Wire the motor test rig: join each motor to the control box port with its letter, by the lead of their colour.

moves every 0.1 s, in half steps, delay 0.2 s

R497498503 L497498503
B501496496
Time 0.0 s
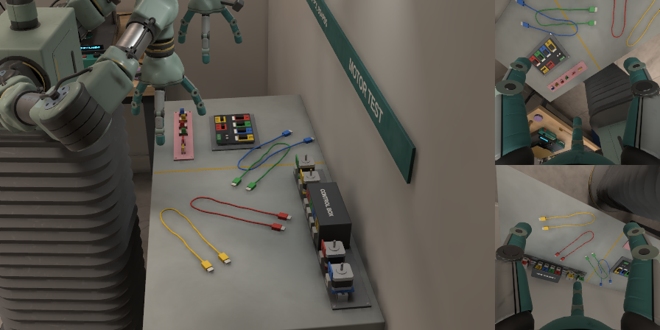C533 R456655531500600500504500600142t500418647i571541647m429541647e426621473 L476644605500600500496500400142t500582647i571459647m429459647e452601669

B503487487
B506473473
R500500490 B509460460
B511449449
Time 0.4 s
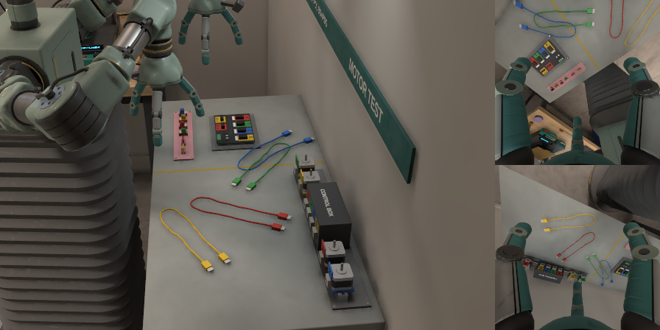C533 R455655528500600499506501600142t500418647i571541647m429541647e425621470 L476644601500600499494499400142t500582647i571459647m429459647e453601666

B512442443
B512439440
B512441441
B511446445
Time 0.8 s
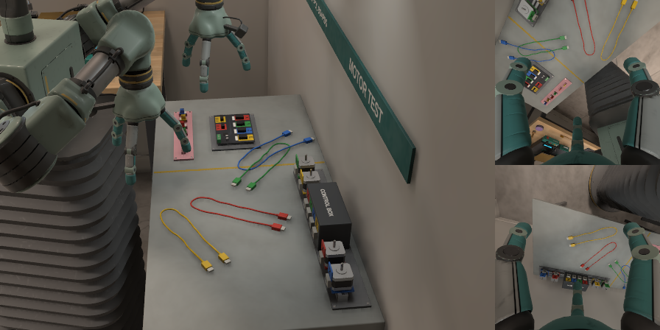C533 R448656492499600500520500598142t500418647i571541647m429541647e410621444 L480644561500600500480500402142t500582647i571459647m429459647e465601634

B510454453
B507465465
B505478478
hold
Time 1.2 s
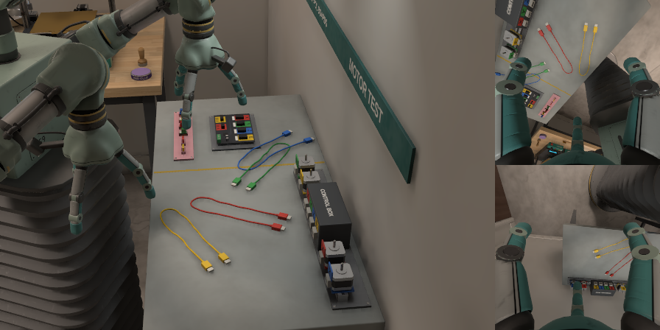C533 R434655459500600501534499594142t500418647i571541647m429541647e390621416 L475644523500600501466501406142t500582647i571459647m429459647e472600597

hold
hold
hold
hold
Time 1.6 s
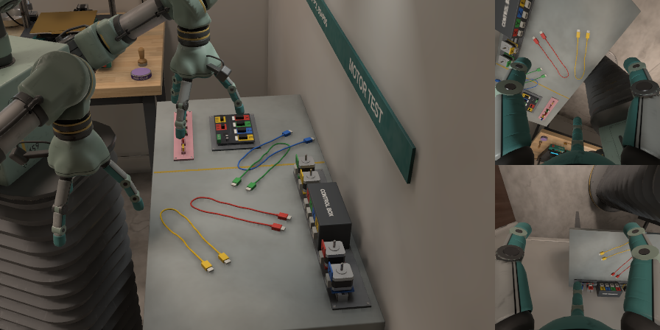C533 R432655455500600500537500593142t500418647i571541647m429541647e385621410 L475644518500600500463500407142t500582647i571459647m429459647e473601587

hold
hold
hold
hold
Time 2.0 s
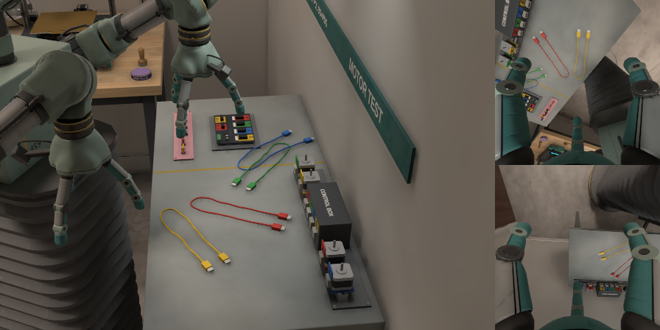C533 R432655455500600500537500593142t500418647i571541647m429541647e384621410 L475644517500600500463500407142t500582647i571459647m429459647e473601586

hold
hold
hold
hold
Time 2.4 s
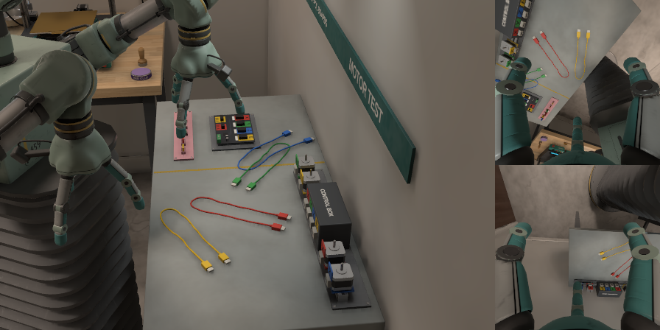C533 R432655455500600500537500593142t500418647i571541647m429541647e384621410 L475644518500600500463500407142t500582647i571459647m429459647e473601586

hold
Le488480503
Le477462505
Le465448505
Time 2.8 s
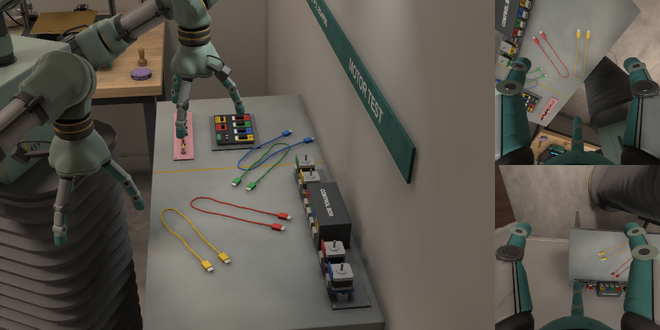C533 R432655455500600500537500593142t500418647i571541647m429541647e384621410 L475644517500600500463500407142t500582647i571459647m429459647e473601586

Le462444503
Le458444500
Le456444497
Le454446494
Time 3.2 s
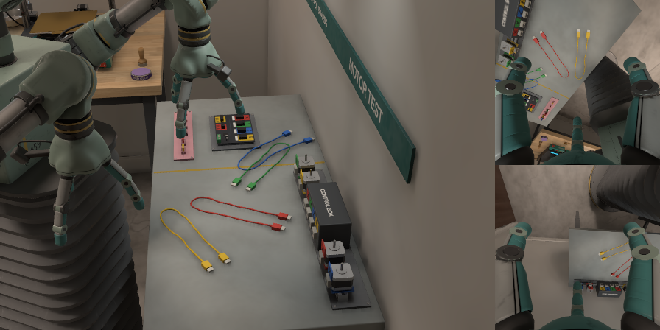C533 R432655455500600500537500593142t500418647i571541647m429541647e384621410 L475644518500600500463500407142t500582647i571459647m429459647e469594587

Le462460493
hold
hold
hold
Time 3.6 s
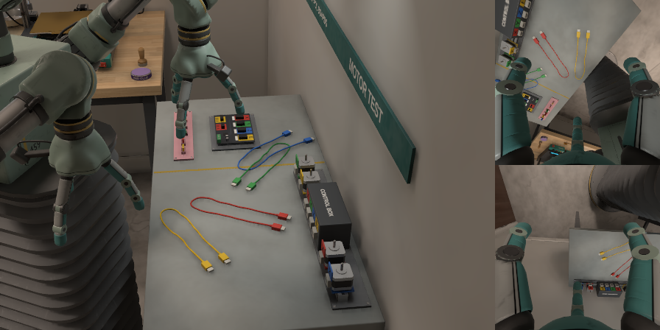C533 R432655455500600500537500593142t500418647i571541647m429541647e384621410 L475644518500600500463500407142t500582647i571459647m429459647e462585587

hold
L507500519495502503500t500497500i497502500m503502500
L516506537488504507500t500488500i490506500m510506500
L532526567478506514500t500488500i490506500m510506500
L545550592471508518500t500490500i490505500m510505500
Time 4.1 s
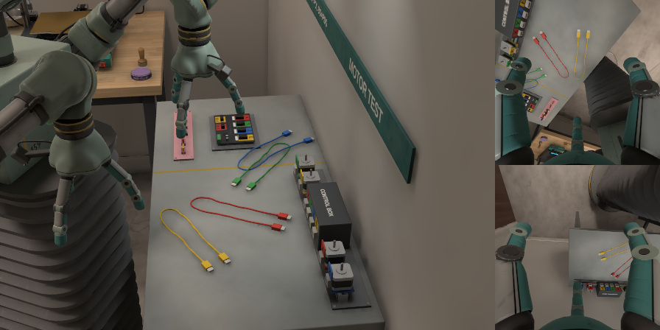C533 R432655455500600500537500593142t500418647i571541647m429541647e384621410 L475644518500600500463500407142t500582647i571459647m429459647e460583587

L553572608468508520500t500493500i490505500m510505500
L555584612467508518500t500495500i490506500m510506500
L553588608468506517500t500495500i491506500m509506500e528602636
L551590605470506516500t500494500i491506500m509506500e516602624
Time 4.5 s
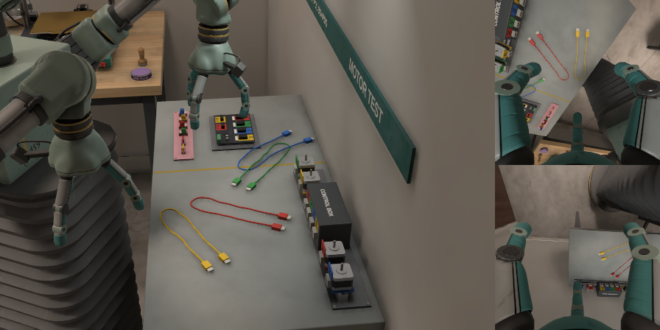C533 R432655455500600500537500593142t500418647i571541647m429541647e384621410 L481650529491599487460484410117t500567647i557467647m443467647e467593606

L549592601472506515500t500493500i490506500m510506500e507602613
L549596601472506515500t500492500i490505500m510506500e503604599
L551598600471506514500t500491500i490506500m510506500e497602589
L551600600471506514500t500491500i490506500m510506500
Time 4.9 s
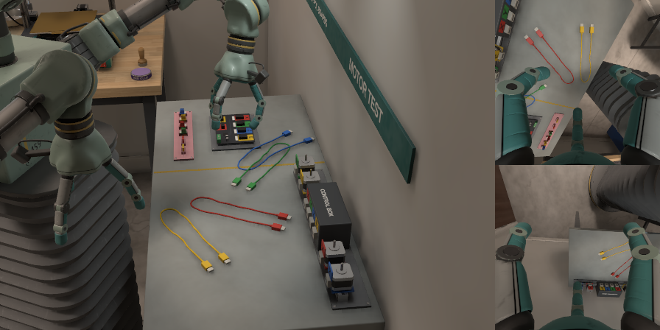C533 R432655455500600500537500593142t500418647i571541647m429541647e384621410 L490665546481594470460465416094t500560647i546474647m454474647e471609627

L550602599471506514500t500492500i490506500m511506500
L547602595471506514500t500491500i489506500m511506500
L546604594471506514500t500488500i489506500m511506500
L544606590471506514500t500488500i489506500m511506500
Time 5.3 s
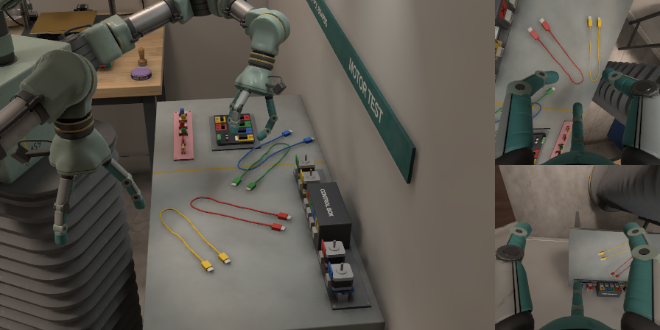C533 R432655455500600500537500593142t500418647i571541647m429541647e384621410 L498681561472586456460448424069t500549647i534480647m466481647e469625642

L541612585471506514500t500487500i490506500m507504500
L535612579470506512500t500487499i495503499m505503499
L527604563473504510500t500487499i496502499m504502499
L518588543478504507500t500497499i495503498m506503498
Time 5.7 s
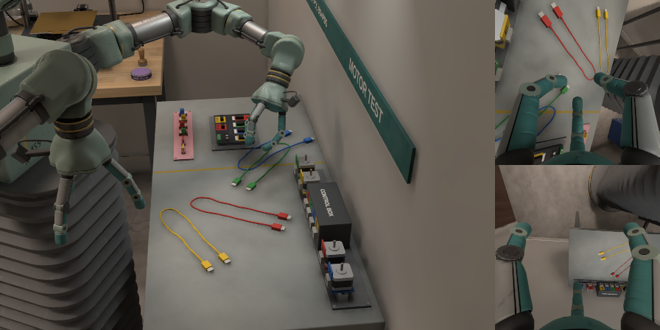C533 R432655455500600500537500593142t500418647i571541647m429541647e384621410 L505698575464575444463434435041t500535647i522487647m478487647e469639647

L507562522t500493497i487508494m514508494
L499538506494502501500t500498500i500500501m500501500
L496518498t500492498i493504497m506504497
L495506496t500501502i506496503m494496503e509502488
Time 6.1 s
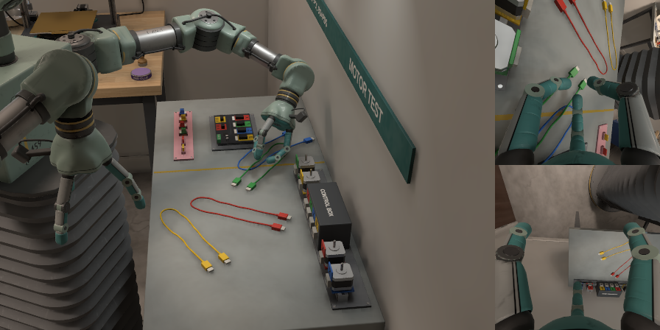C533 R432655455500600500537500593142t500418647i571541647m429541647e384621410 L509713584459565436465424445024t500525646i515492645m485491645e471650644

Lt500499500i499501499m501500500
Lt500501502i506496503m494497503
hold
hold
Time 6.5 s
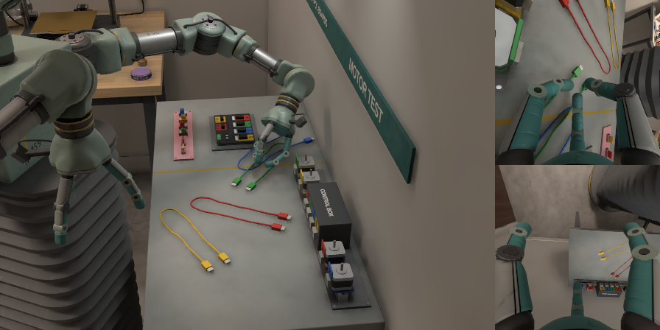C533 R432655455500600500537500593142t500418647i571541647m429541647e384621410 L509716584458564435465423446020t500521646i514492645m486492645e471651643

Li502499500
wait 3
L494494499
hold
hold
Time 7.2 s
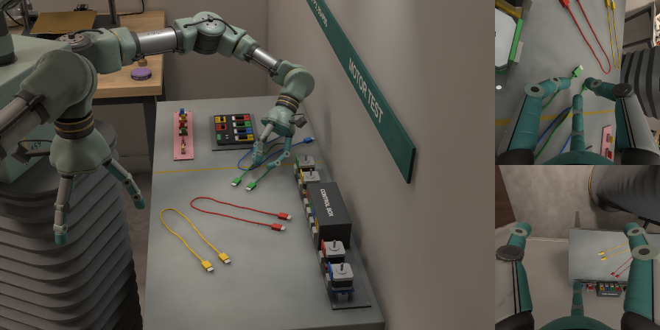C533 R432655455500600500537500593142t500418647i571541647m429541647e384621410 L509716584458564435465423446026t500521647i518489646m482490647e471651643

hold
hold
L491498489
L482502476
L469514458500498500500
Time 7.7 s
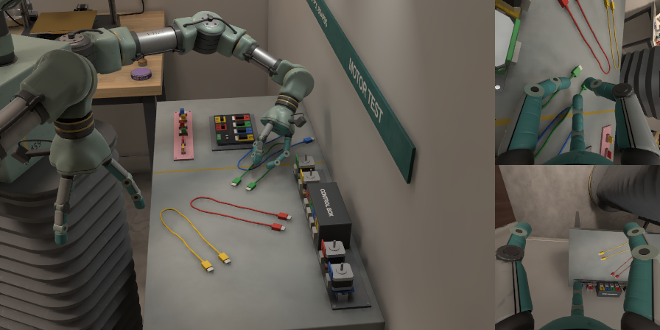C533 R432655455500600500537500593142t500418647i571541647m429541647e384621410 L509715583459564435465423446026t500521647i518489646m482490647e471650644

L462526446
L464536449
L473538460500498500500
L484534477
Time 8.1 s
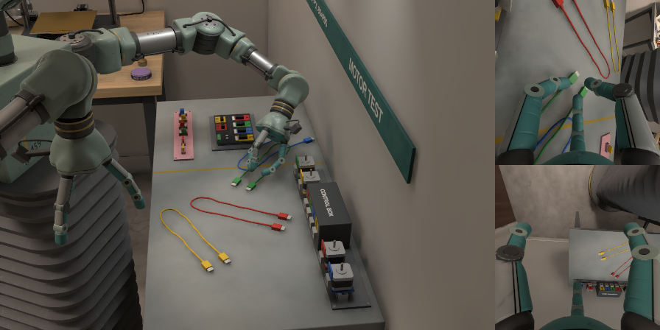C533 R432655455500600500537500593142t500418647i571541647m429541647e384621410 L504718577459564435466423446026t500521647i518489646m482490647e471651644

L491528489
hold
L497508499
Lm500499500
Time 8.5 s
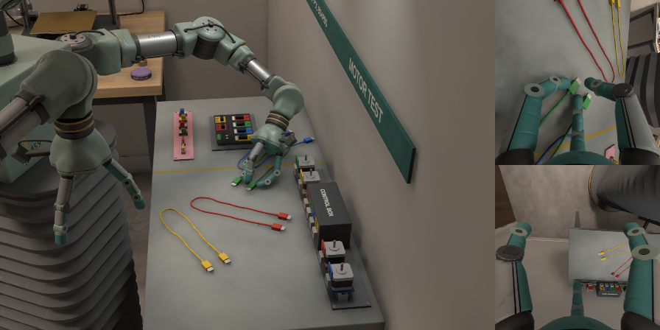C533 R432655455500600500537500593142t500418647i571541647m429541647e384621410 L502724573459564435466423446026t500521647i518490646m482490647e471654644

hold
Li500498501m500497500
hold
L497502499t500494500i497500501m504500501
L497506499i496501501m504500501
L497508499t500494500m504501501
Lt500494500i495501500m505501500
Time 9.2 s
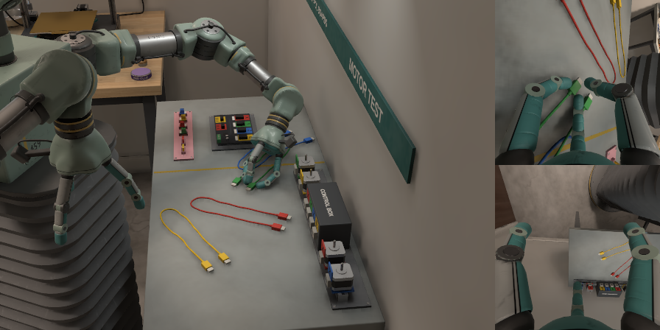C533 R432655455500600500537500593142t500418647i571541647m429541647e384621410 L502725573459564435466423446023t500520647i517492646m482491646e471655643

L496504500t500494500i499498500m501498500
Lt500494500
Lt500494500
Lt500494500
